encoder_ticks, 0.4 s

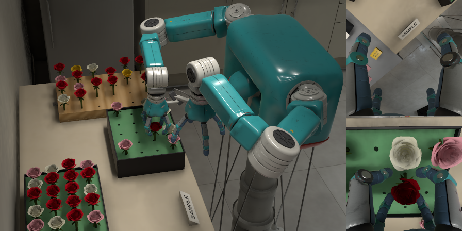R joints 70 36 -70 108 76 -90 41, 392 -94 87, 1 1 -100, 74 67 1, 54, tips 0 -34 123, 34 0 123, 0 34 123, -33 0 123. L joints 86 68 -55 123 -69 101 -13, 349 227 305, 0 0 -100, 0 -100 0, 126, tips 0 73 123, 73 0 123, 0 -73 123, -73 0 123. Torso joints 510. Base. Camera 752 1315 1259, -23 -76 -61, -96 26 3
2840,2458,1249,3273,2913,1024,2519,54,0,-34,123,34,0,123,0,34,123,-33,0,123,3031,2826,1425,3446,1262,3201,1896,126,0,73,123,73,0,123,0,-73,123,-73,0,123,510,0,0,2048

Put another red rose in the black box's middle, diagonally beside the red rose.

2869,2472,1279,3291,2955,994,2527,55,0,-34,123,33,0,123,0,34,123,-34,0,123,3031,2826,1425,3446,1262,3201,1896,126,0,73,123,73,0,123,0,-73,123,-73,0,123,510,0,0,2048
